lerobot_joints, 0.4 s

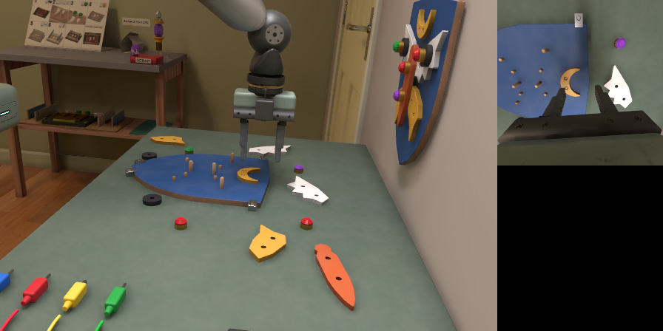R joints 3 58 17 70 -19 55 -77, 687 72 61, 0 -1 -100, 100 8 0, 54. Torso joints 477. Camera 727 -701 332, -7 93 -36, 99 10 6
{"j1.pos": 2.9, "j2.pos": 57.8, "j3.pos": 17.2, "j4.pos": 69.5, "j5.pos": -18.6, "j6.pos": 55.2, "j7.pos": -77.0, "grip.pos": 49, "t1.pos": 476.6}

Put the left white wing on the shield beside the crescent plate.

{"j1.pos": 2.4, "j2.pos": 74.2, "j3.pos": 22.7, "j4.pos": 37.4, "j5.pos": -25.0, "j6.pos": 70.5, "j7.pos": -111.6, "grip.pos": 59, "t1.pos": 476.6}
